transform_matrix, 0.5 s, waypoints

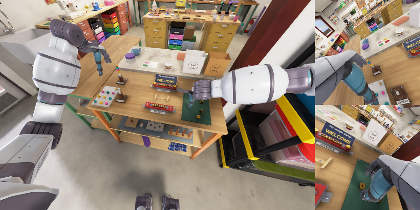R 657 -206 908, 0 0 -100, 94 -35 0, 55, tips 22 20 153, 34 95 154, 9 95 154. L 763 381 1098, 0 0 -100, -100 0 0, 119, tips 21 13 152, 30 -130 154, 6 -130 154. Base. Camera 168 5 1477, 62 4 -79, 6 -100 0
right matrix: 0.351 0.937 0.000 0.657 0.937 -0.351 0.000 -0.206 0.000 0.000 -1.000 0.908; gripper: 0.055; thumb: 0.022 0.020 0.153; index: 0.034 0.095 0.154; middle: 0.009 0.095 0.154
left matrix: 0.000 -1.000 0.000 0.763 -1.000 0.000 0.000 0.381 0.000 0.000 -1.000 1.098; gripper: 0.119; thumb: 0.021 0.013 0.152; index: 0.030 -0.130 0.154; middle: 0.006 -0.130 0.154
base: 0.000 0.000 0.000

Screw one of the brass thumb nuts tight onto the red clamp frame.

right matrix: 0.351 0.936 0.000 0.656 0.936 -0.351 -0.001 -0.207 -0.001 0.000 -1.000 0.891; gripper: 0.034; thumb: 0.022 0.033 0.153; index: 0.034 0.087 0.155; middle: 0.009 0.087 0.154
left matrix: 0.000 -1.000 -0.001 0.763 -1.000 0.000 0.001 0.381 -0.001 0.001 -1.000 1.098
